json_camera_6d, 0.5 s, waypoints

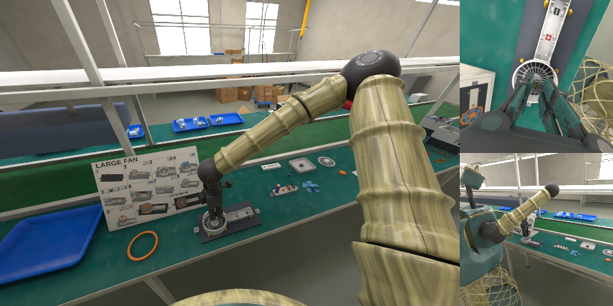R -60 247 635, 1 81 59, 32 55 -77, 20. Head -10 36. Camera 658, 0 -81 -58
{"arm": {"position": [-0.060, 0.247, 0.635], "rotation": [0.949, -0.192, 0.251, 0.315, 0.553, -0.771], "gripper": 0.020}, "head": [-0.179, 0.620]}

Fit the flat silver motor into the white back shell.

{"arm": {"position": [-0.067, 0.278, 0.655], "rotation": [0.949, -0.181, 0.256, 0.314, 0.554, -0.771], "gripper": 0.012}, "head": [-0.177, 0.620]}
